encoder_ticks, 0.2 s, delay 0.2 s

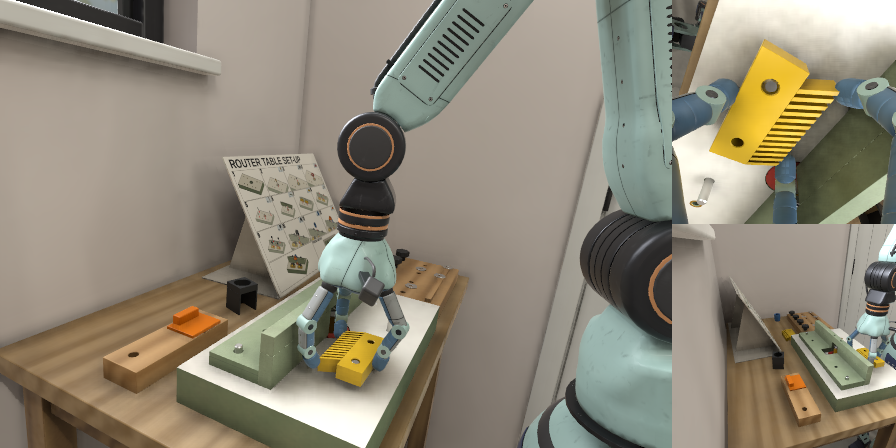R joints -7 -2 139 -2 31 14, 275 37 46, 1 1 -100, 100 -10 1, 75, tips 0 -44 147, 40 25 147, -39 24 147. Torso joints 171. Base. Camera 167 481 312, 29 -93 -23, -94 -32 10
1968,2028,3629,2027,2403,2206,75,0,-44,147,40,25,147,-39,24,147,171,0,0,2048

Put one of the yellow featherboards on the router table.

1969,2043,3634,2026,2382,2207,60,0,-37,146,36,20,146,-37,20,147,171,0,0,2048
